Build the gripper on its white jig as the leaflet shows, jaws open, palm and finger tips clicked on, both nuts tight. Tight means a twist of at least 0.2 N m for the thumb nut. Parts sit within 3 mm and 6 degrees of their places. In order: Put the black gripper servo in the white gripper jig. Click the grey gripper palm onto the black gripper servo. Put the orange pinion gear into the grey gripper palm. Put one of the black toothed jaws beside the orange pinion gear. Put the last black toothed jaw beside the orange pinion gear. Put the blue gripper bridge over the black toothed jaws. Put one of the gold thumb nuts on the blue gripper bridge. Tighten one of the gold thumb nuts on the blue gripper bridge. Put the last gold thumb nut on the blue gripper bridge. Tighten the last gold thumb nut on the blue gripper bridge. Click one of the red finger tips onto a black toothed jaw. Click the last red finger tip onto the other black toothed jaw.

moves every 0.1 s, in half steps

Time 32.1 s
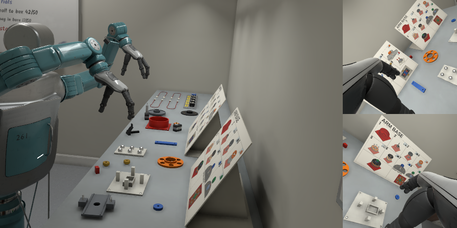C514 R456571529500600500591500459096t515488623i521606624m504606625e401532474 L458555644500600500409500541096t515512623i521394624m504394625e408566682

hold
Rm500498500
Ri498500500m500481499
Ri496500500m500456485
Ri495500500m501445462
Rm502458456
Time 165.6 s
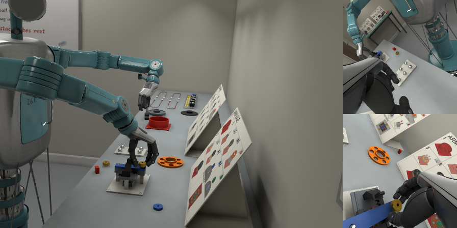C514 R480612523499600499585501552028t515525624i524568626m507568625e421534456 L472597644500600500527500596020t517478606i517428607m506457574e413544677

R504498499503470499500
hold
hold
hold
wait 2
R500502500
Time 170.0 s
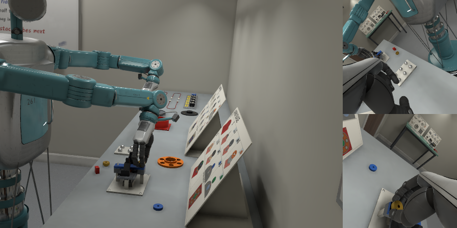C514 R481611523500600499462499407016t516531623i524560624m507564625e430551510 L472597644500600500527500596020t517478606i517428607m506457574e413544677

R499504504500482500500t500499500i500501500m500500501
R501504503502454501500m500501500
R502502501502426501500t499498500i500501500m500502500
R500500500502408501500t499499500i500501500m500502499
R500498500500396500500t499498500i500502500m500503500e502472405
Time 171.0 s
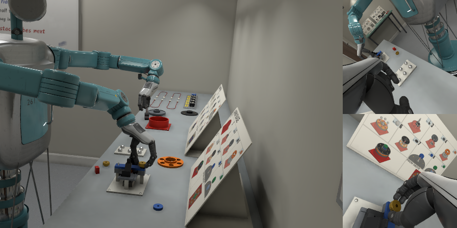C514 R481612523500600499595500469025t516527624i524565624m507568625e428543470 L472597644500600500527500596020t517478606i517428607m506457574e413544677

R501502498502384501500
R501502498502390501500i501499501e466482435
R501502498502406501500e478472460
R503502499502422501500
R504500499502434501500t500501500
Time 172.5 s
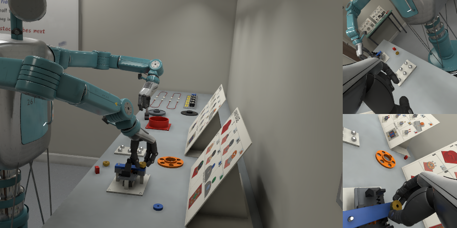C514 R481612523499600500582501557019t515529624i524563625m506564626e421535456 L472597644500600500527500596020t517478606i517428607m506457574e413544677

R500502500500566500500t503529488i498486495m499486493
R502500501501584498500t503526490i498487495m499487494
R502500501500594500500t503526490i497486495m499486494e524520540
R502500501500600500500t503525490
R502500501498602499500t503524491i498487496m500487495
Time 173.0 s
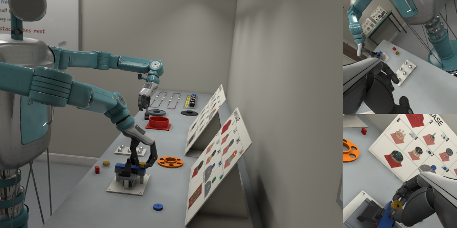C514 R481612523499600501598501479016t515531624i524562625m505563625e425541463 L472597644500600500527500596020t517478606i517428607m506457574e413544677

R500498500498600499500t503522492i498489496m501488495e530516581
R500498500498600499500t502521493i498490497m501489496
R500500500498600499500t502519494i498491497m500490496
R502500501500600500500t502517495i498492498m500491497e516522586
R502500501500600500500t503515496i498493498m500492497
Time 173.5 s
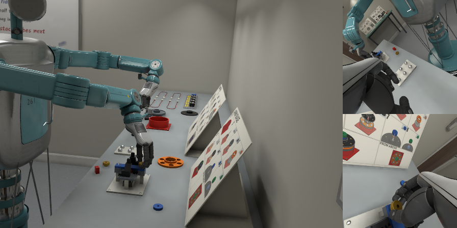C514 R481612523500600501542500409017t514530624i524562625m506564626e431547484 L472597644500600500527500596020t517478606i517428607m506457574e413544677

R499500502498600499500t503514496i498494498
R499500502498594499500t503513496m500493497
R499500502500582500500t503512497i499495499
R500500500500572500500t503513496i499494498
R500500500500546500500t503516495i499492497m499491496
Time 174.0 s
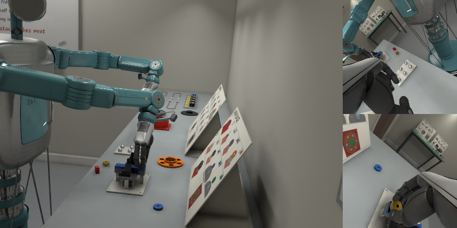C514 R481612523500600500467500405018t515530624i524562625m507564625e431552506 L472597644500600500527500596020t517478606i517428607m506457574e413544677

hold
Rt503515496m499492497
Ri498493498
Rt502513497i499494499m500494498
R500500500500496500500t501505499i500498499m500497499
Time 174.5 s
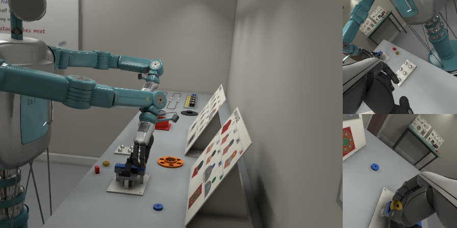C514 R481612523500600500465500406018t515530624i524563626m506564625e430552509 L472597644500600500527500596020t517478606i517428607m506457574e413544677

R500500500500490500500t500499500i500500499m500501500
R500498500500464500500t500499500i500501500e509490458
R500498500500436500500t500498500i500501500m500502500
R498498499500418500500t500498500i500502500m500502500
R500498500500402500500t500497500i500503500m500503500
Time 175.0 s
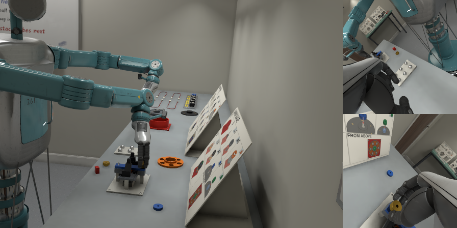C514 R481612523500600500515500401023t515527624i525565625m506567626e432550496 L472597644500600500527500596020t517478606i517428607m506457574e413544677

R498498499500390500500e499468404
R498498499501384503500i499502500
R498500499501384503500
R498500499502384501500i499501500e474472401
R498500499502384501500i500501500
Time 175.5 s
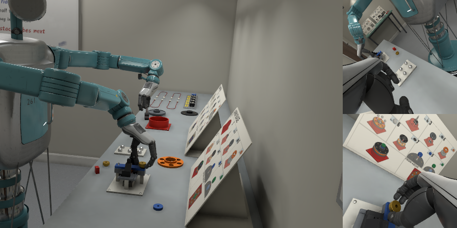C514 R481612523500600499594500466028t515525624i524568625m506569626e428542471 L472597644500600500527500596020t517478606i517428607m506457574e413544677

R500500500502384501500e463480414
R500502500502388501500
R501502498502406501500e477476458
R503502499502422501500
R504500499502432501500e496474494
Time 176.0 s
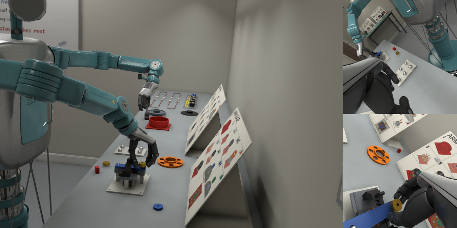C514 R481612523500600499586501551028t515525625i524568625m506569626e421537456 L472597644500600500527500596020t517478606i517428607m506457574e413544677

R504500499503452499500
hold
hold
hold
R500500500499502502500t500502500i500499500m500498500
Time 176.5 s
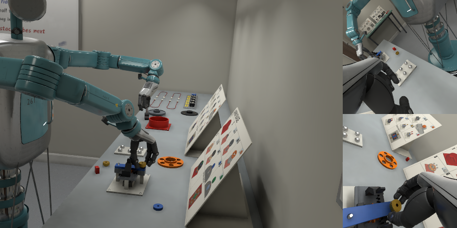C514 R481612523500600500578500563028t515525625i524568625m506569626e421535455 L472597644500600500527500596020t517478606i517428607m506457574e413544677

R499500502500504500500t500506500i500496500m500494500
R499498502500506500500
R499500502500510500500t500505500i500495500m500495500
R500502500499536502500t501507498i499498499m500496498
R498502499499566502500t502522492i498491497m500490495
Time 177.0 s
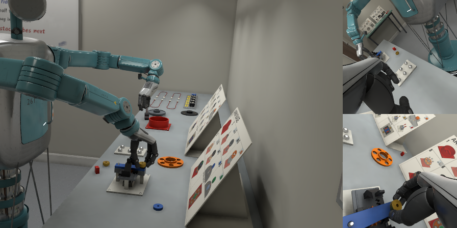C514 R481612523499600500589501546019t514530624i524564625m506563626e421535456 L472597644500600500527500596020t517478606i517428607m506457574e413544677

R500500500498586499500t504532486i498486495m499485492
R501498503499594497500t504528488i498487495m499486493
R501498503499598497500t504530488i498485495m500484493
R502498501499600497500e532516571
R502498501498602499500t504529488
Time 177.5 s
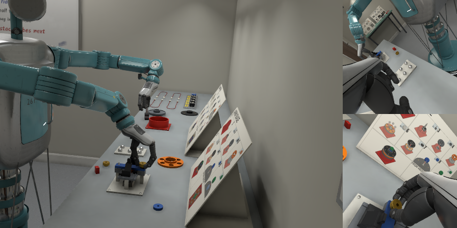C514 R481613523500600500592500462016t515532624i524563625m507563625e427541467 L472597644500600500527500596020t517478606i517428607m506457574e413544677

R502498501498602499500t504527489i498487496m499486494
R502498501498602499500t503523491i498490497m499488495e521522588
R502498501498600499500t503520493i498491497m499490496
R502498501498600499500t503517494i498493497m499491496
R502498501500600500500t503515495i498493498m499492497
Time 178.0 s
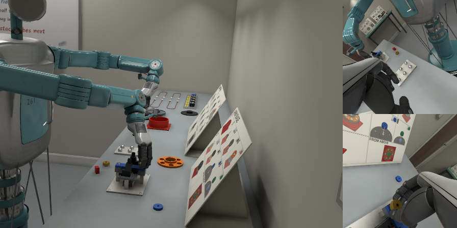C514 R481613523500600500525500403017t514531624i524563625m506563625e432548489 L472597644500600500527500596020t517478606i517428607m506457574e413544677

R499498502500594500500t503514496i498494499
R499498502499584502500t504518494i498492498m500490496
R500498500497572501500t504522492i498489497m500488495
R500498500498546499500i498490496
Rt503521493
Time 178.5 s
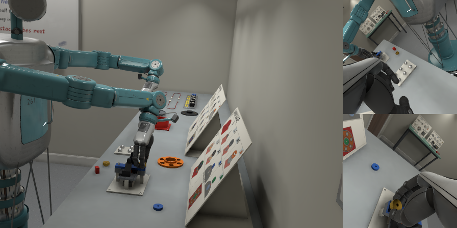C514 R481612523499600500465500406017t515531624i524564625m507563625e430552509 L472597645500600500527500596020t517478606i517428607m506457574e413544677

Rm499489495
Rt504523492i499489497m499488495
Rt504524491
Rt504525490i498488496m499487494
Rt503523491
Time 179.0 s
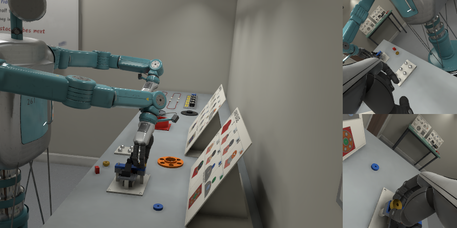C514 R481612523500600500465500406016t515532624i524564625m506563625e430552510 L472597644500600500527500596020t517478606i517428607m506457574e413544677

Rt503522492i498489496m500488495
R502496501
hold
R500498500t503521493m500489495
hold
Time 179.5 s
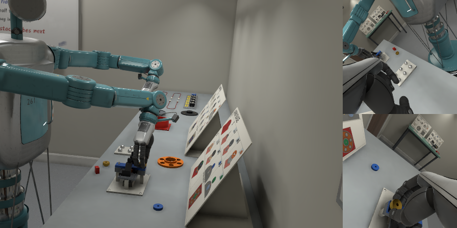C514 R481612523500600500465500406017t516531624i524564625m506563625e430552510 L472597644500600500527500596020t517478606i517428607m506457574e413544677

Rt501511497i499494499m500494498
R500498500500496500500t500501500i500499500m500499500
R500498500500478500500t500499500i500501500m500501500e506490470
R500498500500448500500i500502500m500502500
R501498498500426500500t500499499i500502499m500502499
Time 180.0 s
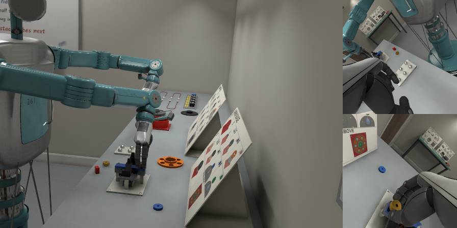C514 R481612523500600500490500400022t516529624i525566625m507566626e431551503 L472597644500600500527500596020t517478606i517428607m506457574e413544677

R500496500502410501500t500499500i500503500m500502500
R498496499502396501500t500498500m500503500e501470403
R498498499500386500500t500498500i500501500m500502500
R496500499499384502500e486466403
R498500499501384503500i500499500
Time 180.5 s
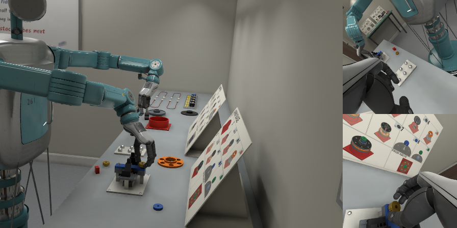C514 R481611523500600499578500437026t516526624i525567625m507568625e431544478 L472597644500600500527500596020t517478606i517428607m506457574e413544677

R498500499502384501500e471474404
R498502499502384501500
R500502500502382501500i499501500
R500502500502394501500e470484442
R500502500502414501500e483472470
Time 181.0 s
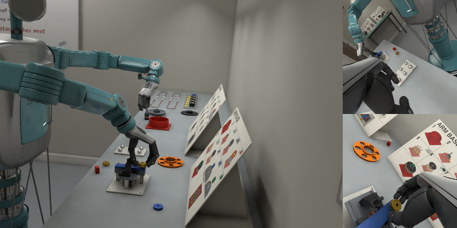C514 R480612523500600499594501534027t516526624i524568625m507568625e422538457 L472597644500600500527500596020t517478606i517428607m506457574e413544677

R502502501502428501500
R504500499502442501500t499499500e498478499
R504500499503466499500
hold
hold
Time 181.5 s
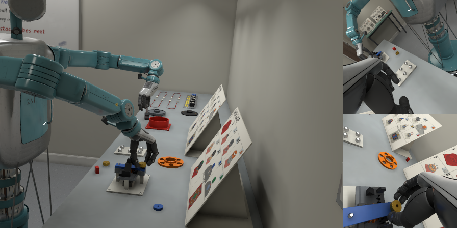C514 R481612523500600500577500564027t515525624i524568625m507568625e421534456 L472597644500600500527500596020t517478606i517428607m506457574e413544677

hold
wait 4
R500500500500502500500t500503500i500497500m500496500
R501500498500504500500t500504500i500496500m500495500
R501500498500506500500t500504500m500495500
R498502499499510502500t500504500i500496500m500497500
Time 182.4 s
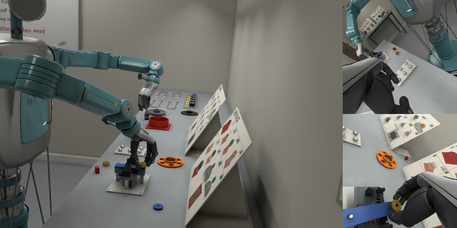C514 R481612522500600500580500561021t515528624i524565625m507564626e421534456 L472597644500600500527500596020t517478606i517428607m506457574e413544677

R498502499499536502500t501506499i500498500m500497499
R497502501500564500500t502521493i499491497m499490495
R499502502498582499500t505533485i497484494m499483491
R501500503498592499500t505533485i497483494m499482492
R502498501501598498500t505533485i497483494m499482492
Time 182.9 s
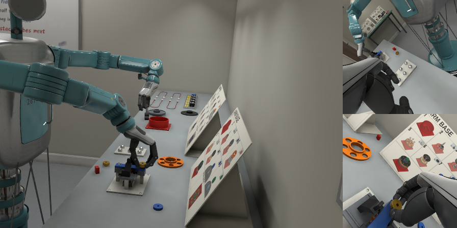C514 R481613523499600500600501500016t515532624i524564625m506563625e424539460 L472597644500600500527500596020t517478606i517428607m506457574e413544677

R502498501499600497500e531518567
R502498501498602499500t504530487i498484494m499484493
R502498501498602499500t503526489i498486495m500486494e527518584
R502498501498602499500t502523491i498488496m500488495
R500498500498600499500t502520493i498490497m500490496
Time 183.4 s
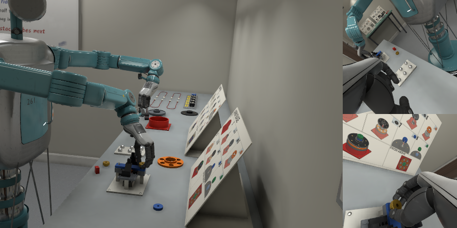C514 R481612523500600501560501420016t515531624i524563625m506563625e431544479 L472597644500600500527500596020t517478606i517428607m506457574e413544677

R500500500498600499500t502518494i498491497e510524589
R502500501498600499500t502516495i498492498m500491497
R502498501498596499500t502515495m500492497
R500500500500586500500
R500500500500574500500t502517495m500490496
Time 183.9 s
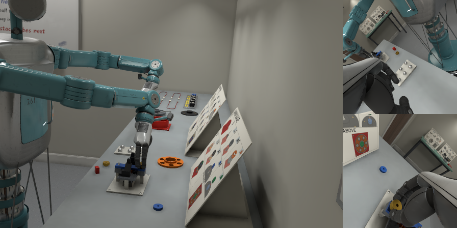C514 R481613523500600500479500402017t514531624i523563625m506563625e431551502 L472597644500600500527500596020t517478606i517428607m506457574e413544677

R500498500500548500500t503519494i499490497
Rt503521493i499489496m500489495
hold
R501500498498500499500t503520493i498490497
hold
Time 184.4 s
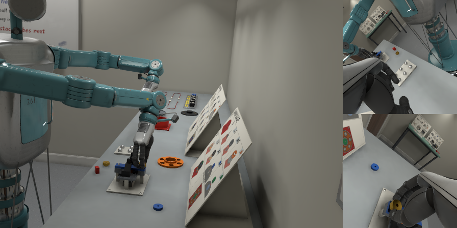C514 R481613523500600500464500407017t515531624i524563625m506563625e430552509 L472597644500600500527500596020t517478606i517428607m506457574e413544677

hold
R500500500500496500500t502517495i498492498m500491497
R500500500500486500500t501506498i500497499m500497499
R502498501500460500500t500499500i501500500m500501500
R502498501500434500500i500501500m500501500e511482429
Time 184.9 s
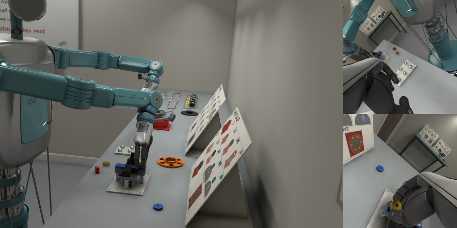C514 R481612523500600499484499401020t515529624i525564625m506564626e431552505 L472597644500600500527500596020t517478606i517428607m506457574e413544677

R500496500502416501500t499499500i500502500m500502500
R498496499502400501500t499498500i500503500m500502500
R498496499502390501500t499497500m500503500
R498500499499384502500e488466402
R498500499499384502500
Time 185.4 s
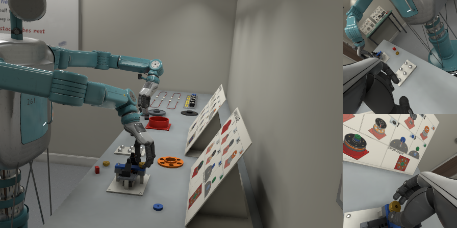C514 R481612523500600499573499431026t514526624i524567626m506568626e431544480 L472597644500600500527500596020t517478606i517428607m506457574e413544677

R497500501502384501500e473470403
R498500499504384501500t501500500i499501500
R498502499502384501500m500500499e463482414
R500502500502390501500
R502502501502408501500e478476460
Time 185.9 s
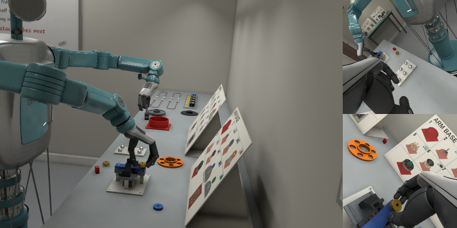C514 R480612523500600499596501527027t515525624i524568626m506568625e423538458 L472597644500600500527500596020t517478606i517428607m506457574e413544677

R503502499502424501500
R503502499502434501500e494472494
R504500499502454501500
hold
R502500501500496500500
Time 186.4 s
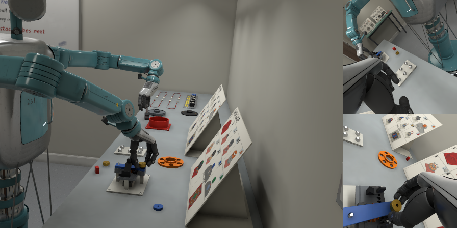C514 R481612522500600500577500563027t515525624i523568626m506568625e421533456 L472597644500600500527500596020t517478606i517428607m506457574e413544677

hold
Rt500501500i500498500
R500500500500502500500t500505500i500495500m500496500
R500500500500504500500i500495500
R500500500500504500500t500504500i500496500m500496500
R500500500500506500500m501500500
